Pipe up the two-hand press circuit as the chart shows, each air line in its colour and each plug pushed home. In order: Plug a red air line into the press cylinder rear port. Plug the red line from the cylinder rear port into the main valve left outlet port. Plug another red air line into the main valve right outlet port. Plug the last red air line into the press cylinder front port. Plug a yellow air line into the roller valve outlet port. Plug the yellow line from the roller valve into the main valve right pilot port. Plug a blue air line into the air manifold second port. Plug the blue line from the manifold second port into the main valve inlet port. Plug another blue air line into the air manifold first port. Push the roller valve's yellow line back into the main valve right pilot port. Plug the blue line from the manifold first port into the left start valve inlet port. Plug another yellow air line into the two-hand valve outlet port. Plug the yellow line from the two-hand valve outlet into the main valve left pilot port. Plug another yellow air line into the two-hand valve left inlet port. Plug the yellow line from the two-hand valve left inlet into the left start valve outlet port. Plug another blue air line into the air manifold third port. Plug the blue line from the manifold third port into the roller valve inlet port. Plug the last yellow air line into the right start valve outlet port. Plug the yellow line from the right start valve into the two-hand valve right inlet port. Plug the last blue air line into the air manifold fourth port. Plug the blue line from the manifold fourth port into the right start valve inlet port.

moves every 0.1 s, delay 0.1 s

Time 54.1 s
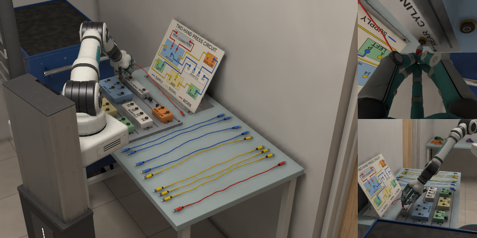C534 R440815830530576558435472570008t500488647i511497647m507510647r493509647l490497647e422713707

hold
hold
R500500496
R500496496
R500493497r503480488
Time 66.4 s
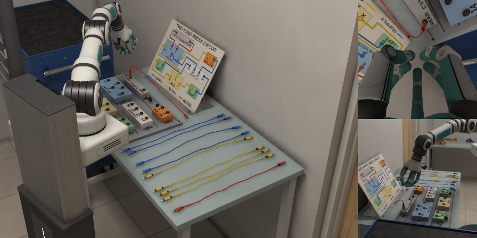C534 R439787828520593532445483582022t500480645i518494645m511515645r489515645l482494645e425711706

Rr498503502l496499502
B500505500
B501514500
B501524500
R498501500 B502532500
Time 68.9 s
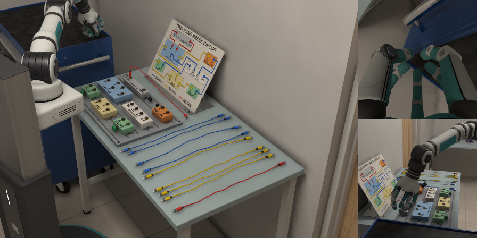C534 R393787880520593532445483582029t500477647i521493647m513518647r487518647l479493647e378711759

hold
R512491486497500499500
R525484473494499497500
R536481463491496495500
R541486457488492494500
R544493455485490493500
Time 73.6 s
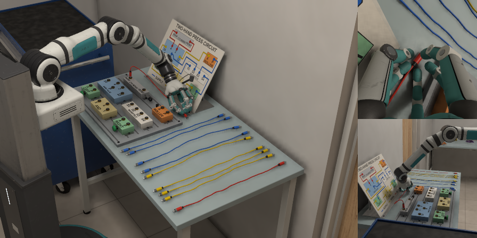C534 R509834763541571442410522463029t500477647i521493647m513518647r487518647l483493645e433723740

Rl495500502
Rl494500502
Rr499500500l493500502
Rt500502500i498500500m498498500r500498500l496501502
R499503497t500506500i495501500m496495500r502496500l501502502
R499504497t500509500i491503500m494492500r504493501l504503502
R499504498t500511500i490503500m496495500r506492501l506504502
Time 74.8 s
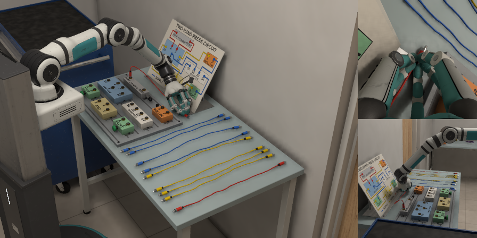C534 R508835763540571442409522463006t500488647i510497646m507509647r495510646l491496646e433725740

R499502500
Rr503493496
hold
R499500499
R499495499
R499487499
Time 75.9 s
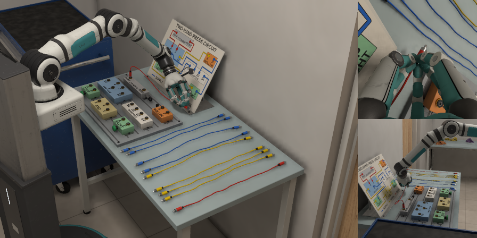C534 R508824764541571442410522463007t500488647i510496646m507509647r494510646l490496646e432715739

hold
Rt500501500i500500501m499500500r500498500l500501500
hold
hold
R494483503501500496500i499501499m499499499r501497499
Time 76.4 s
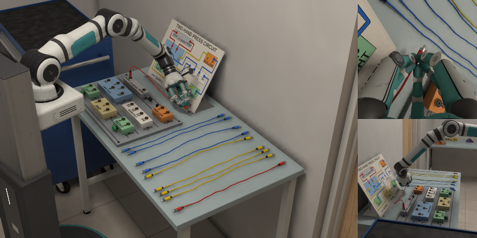C534 R508824764540571442410522463008t500488648i511496647m507510647r493510648l489496647e432714739

R487466506503499491500r501496499l502502499
R479456510507499483500
R472456514511500477500r502496498l503502499
R466462518515498476500r502495498
R463471519518496478500
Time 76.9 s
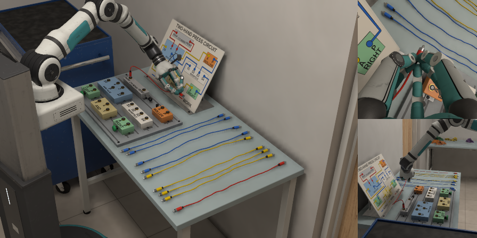C534 R498804770561563452421551467008t500488648i511496647m507510647r493510648l489496648e418690739

R461479519521496481500r502495497l503502498
R461485520523495484500
R462487520526495488500r501498498l502501499
R463487519528495491500r501499499l501501499
R464487518529495495500
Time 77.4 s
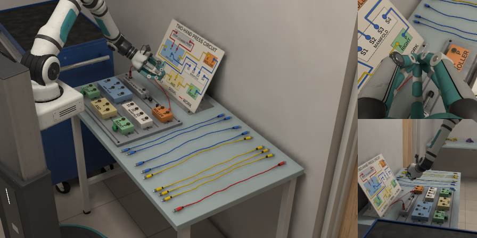C534 R477794783582555485444582491007t500488648i511496647m507510647r493509647l489496647e402675737

R465488518530495498500r501499499l501500499
R465488518531496502500
R465488518531497505500
R466488518531498508500
R465490519530498512500
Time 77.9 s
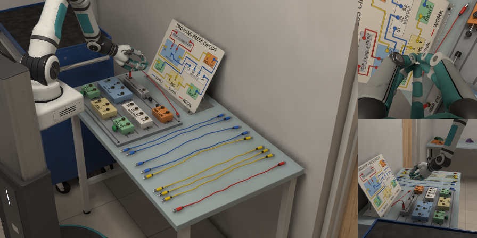C534 R457788795582553522442574534008t500488648i511496647m507510647r493509647l489496647e392665731

R464492520529498515500
R463494521528498517500
R462498522525499519500
R463505521522500521500
R468520519519502523500
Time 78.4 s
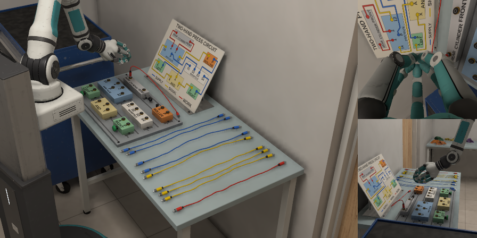C534 R436786808564556553425528560008t500488648i511496647m507510647r493509647l489496647e387661727

R474534515515503525500
R484541509510505523500
R493542504506506520500
R497536501502504513500
R498527500500502506500
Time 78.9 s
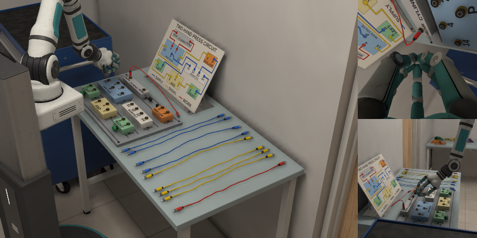C534 R425806815544566561429485568008t500488648i511496647m507510647r493509647l489496647e390672738

R499515500
R500504499
hold
hold
R501481498502500500500t500500499i500500499m500500499r500500499l500500499
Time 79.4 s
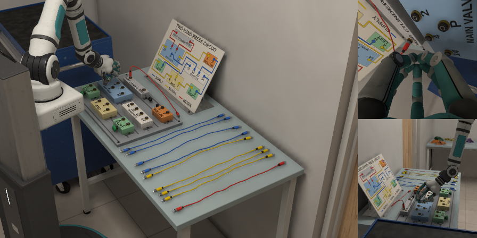C534 R425812815543568560430483569008t500488648i511496647m507510647r493509647l489496647e390674740

R502462498503500498500t500496499i504499500m502503500r498503500l496499500
R506451495501498490500t500493499i507498500m504505500r496506500l493498500
R511450492497497482500t500491500i509497500m506508500r494508500l491497500
R520460487492498478500t500493500
R529473483487500476500i505498500m503504500
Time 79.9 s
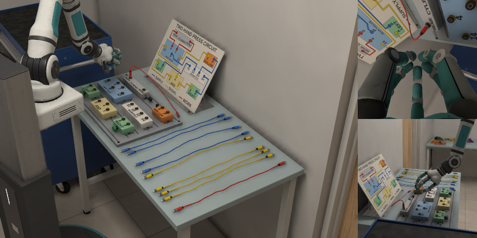C534 R429790813553559561426497567022t500480647i518495647m511515647r489515647l482494647e387662728

R535487480481502476500
R536496480477503478500
R535502480475504480500l499500500
R534505481473505483500
R533507481471506486500
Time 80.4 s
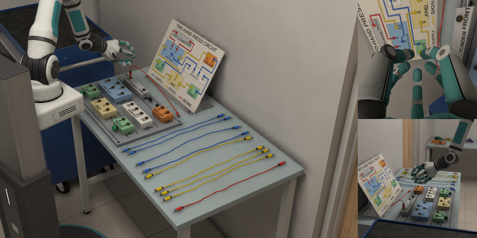C534 R448786802577553536437552558028t500478647i521493647m513518647r487518647l479493647e390665731

R532508482470507489500
R531510482469508493500
R531511482469509498500
R532512483470509503500
R532512483471509506500
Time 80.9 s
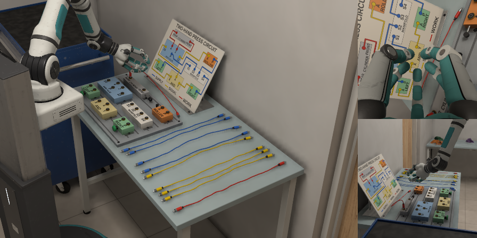C534 R466791791585552494451584525028t500478647i521493647m513518647r487518647l479493647e397676739

R532511483472509511500
R533511483475509516500
R534513482479508520500
R534516481482507524500
R533521482485505528500
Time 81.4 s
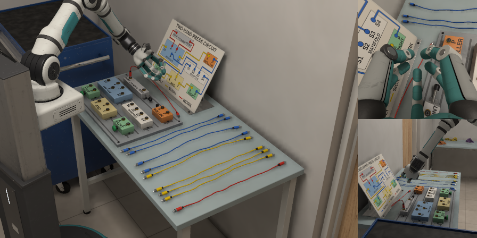C534 R484799781564562455429571496028t500478647i521493647m513518647r487518647l479493647e413691743

R530528484489503530500
R524534487493501530500
R517537490496498528500
R510534493499498519500
R505527496500499508500
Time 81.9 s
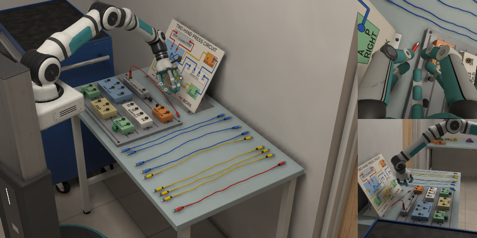C534 R496817774525577442403523490028t500478647i521493647m513518647r487518647l479493647e429715742

R501514498
R500504498501500500500
hold
hold
R503506493499494500500
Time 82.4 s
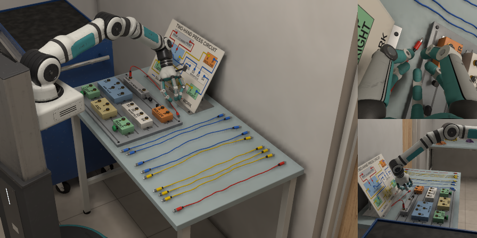C534 R497823774522579442402519490028t500478647i521493647m513518647r487518647l479493647e430719742

R505513488497489499500
R506515486497488498500
R505515486498488499500
R505514488499493499500
R504513491
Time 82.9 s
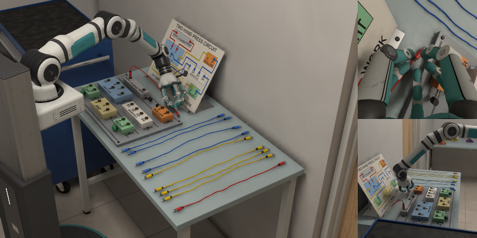C534 R500831768533576444406520471028t500478647i521493647m513518647r487518647l479493647e430718741

R503510494500499500500
R501507496
R499505497r499504501
Rr499506502
Rr498507502
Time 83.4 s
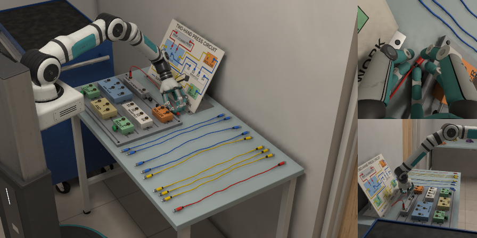C534 R501834767534576445407520470025t500478647i521493647m513518647r489514645l479493646e431720741

Rr497508503
R498502496r497509503
Rt500501500m500499500r498507503
R499502497t500504500i496501500m498497500r501501502l502501501
R500503497t500508500i493502500m495494500r504497501l506502501
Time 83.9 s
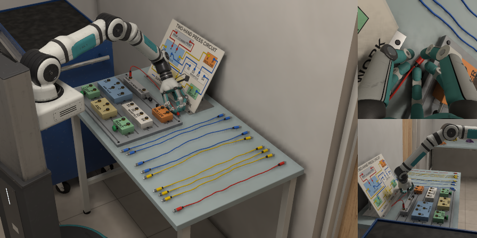C534 R501834767534576445407520470026t500478647i521493647m513518647r488515646l480493646e431720741

R500503497t500510500i490503500m494492500r503497500l509503500
R499503498t500506500i495502500m496495500r503496500l504502501
R499502500t500505499i494502499m496495499r503496500l504502500
R499502500t500504498i495502497m497495497r502496498l504502498
R499502500t500510494i486505492m491488491r507489492l512505492
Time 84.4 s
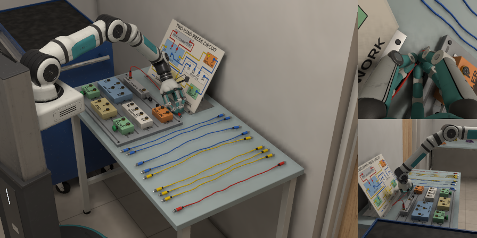C534 R501835767534576444407520470009t500488647i513496647m508510647r494511647l489495647e431722741

R498502500t500516490i479507486m487482485r511483486l519508486
R498501500i480507486m487483485r511483486l520508486
Rt500515491i480507486m487483486r511483486l520507486
Rt500510494i486505491m491488491r508488491l514505491
Rt500505497i492503495m494493495r505493495l508503495
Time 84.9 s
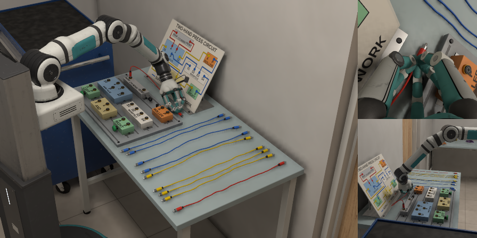C534 R501836767534576444407520470002t500491645i509497645m505507645r495508644l491497645e431722741

R499496499t500503499i495502498m497496498r502496498l505502498
R499491499
R500479499t500504498i494502497m496495497r503495497l506502497
R500465499t500506497i492503495m495493495r505493496l508503495
R500468499t500500501i500500501m500500501r500500501l500500501
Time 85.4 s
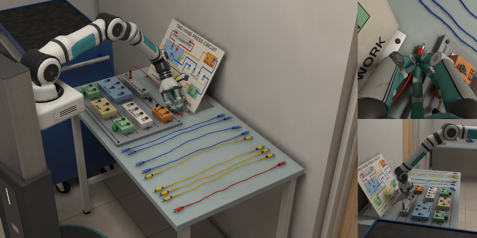C534 R501830767534576444407520470005t500490646i510497646m506508646r494509646l490497646e430714740

R500485499t500502499i496501498m497497498r502497498l504501498
R500497499t500508496i490503494m493491494r506491494l510504494
Rt500501500i498501500m499499500r501498500l502501500
Rr500498500l502501500
hold
